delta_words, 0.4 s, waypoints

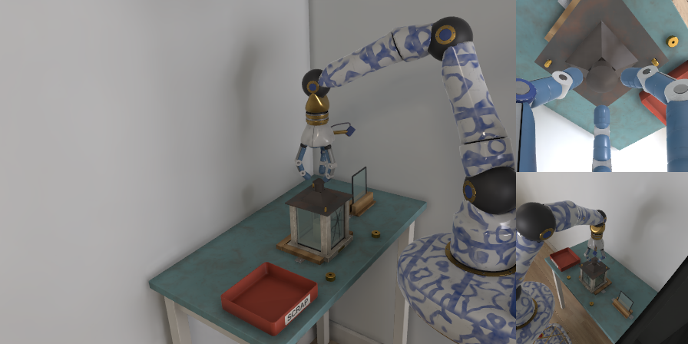R 127 546 1205, 0 100 -1, -41 -1 -91, 43, tips 0 -30 146, 25 15 146, -26 15 146. Base. Camera 773, -3 40 92, 100 7 0

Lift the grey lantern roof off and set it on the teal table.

R right 1 down 32 away 1 tipaway 0 close 9t500505500i496498500m504498500 B500500500
